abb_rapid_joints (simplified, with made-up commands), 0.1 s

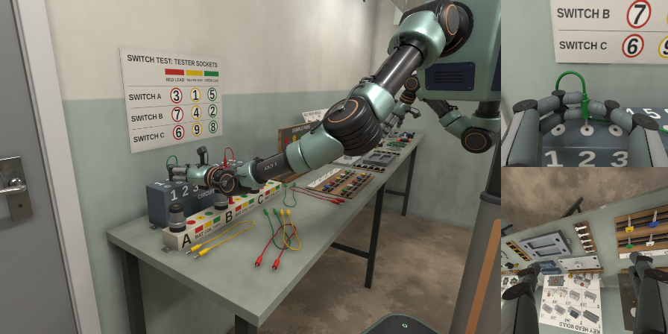R joints -3 11 138 1 -110 -92, 428 -292 223, 42 -15 -89, -6 98 -19, 126, tips 0 -75 146, 12 74 147, -12 74 147. L joints -8 48 57 41 28 102, 523 703 172, 94 33 -1, 33 -94 -4, 5, tips 0 12 129, 12 -10 131, -12 -9 130. Torso joints 822. Base. Camera -305 993 420, 79 -54 -28, -56 -83 1
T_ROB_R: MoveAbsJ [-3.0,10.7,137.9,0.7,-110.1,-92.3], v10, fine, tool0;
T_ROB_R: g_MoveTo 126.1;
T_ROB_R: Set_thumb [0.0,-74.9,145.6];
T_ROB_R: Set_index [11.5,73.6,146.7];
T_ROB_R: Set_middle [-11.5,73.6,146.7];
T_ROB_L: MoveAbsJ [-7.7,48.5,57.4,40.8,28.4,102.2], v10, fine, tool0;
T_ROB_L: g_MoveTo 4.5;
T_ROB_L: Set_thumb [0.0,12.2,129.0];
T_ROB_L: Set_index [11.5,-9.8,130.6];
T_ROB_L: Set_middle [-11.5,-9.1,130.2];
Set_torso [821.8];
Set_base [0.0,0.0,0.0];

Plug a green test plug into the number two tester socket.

T_ROB_L: MoveAbsJ [-7.4,48.2,57.0,40.1,28.5,102.6], v30, fine, tool0;
T_ROB_L: g_MoveTo 0.0;
T_ROB_L: Set_thumb [0.0,4.7,124.8];
T_ROB_L: Set_index [11.5,-3.1,127.3];
T_ROB_L: Set_middle [-11.5,-2.3,126.4];
Set_base [0.0,0.1,0.0];
